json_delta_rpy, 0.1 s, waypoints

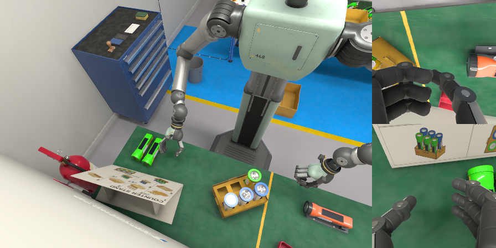R 486 -337 913, 64 -1 -77, 9 -99 8, 52, tips 0 -36 145, 23 34 147, 0 34 147, -23 34 146. L 381 302 946, 25 -21 -94, 12 98 -18, 0, tips 0 1 145, 23 -11 109, 0 -11 108, -23 -10 108. Base. Camera 808 4 1872, -45 -30 -84, -45 89 -8

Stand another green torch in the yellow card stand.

{"right": {"position": {"x": 17.4, "y": -82.6, "z": -11.1}, "rotation": {"roll": 1.6, "pitch": 13.0, "yaw": -0.6}, "grip": 0.42, "thumb": {"thumb_x": 0.0, "thumb_y": -1.3, "thumb_z": 0.0}, "index": {"index_x": 0.0, "index_y": 0.5, "index_z": 0.0}, "middle": {"middle_x": 0.0, "middle_y": 1.1, "middle_z": 0.0}, "ring": {"ring_x": 0.0, "ring_y": 1.1, "ring_z": 0.8}}, "left": {"position": {"x": -0.3, "y": 1.3, "z": -0.6}, "rotation": {"roll": -0.1, "pitch": 0.0, "yaw": 0.0}, "thumb": {"thumb_x": 0.0, "thumb_y": -0.5, "thumb_z": 0.4}, "index": {"index_x": 0.0, "index_y": -0.1, "index_z": -0.5}, "ring": {"ring_x": 0.0, "ring_y": -0.1, "ring_z": 0.2}}, "base": {"forward": 0.4, "left": 0.6, "turn_left": 0.0}}
